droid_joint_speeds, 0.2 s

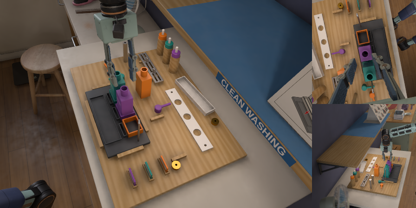R joints -32 33 -39 79 6 79 102, 548 -3 183, -8 -24 -97, -96 28 1, 46. Torso joints 307. Base. Camera 250 -398 671, 48 41 -78, 72 -69 8

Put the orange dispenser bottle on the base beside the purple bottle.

[0.14, 0.12, 0.25, -0.34, -0.06, -0.05, -0.74, 0.67, 0.000, 0.000, 0.000, 0.00]
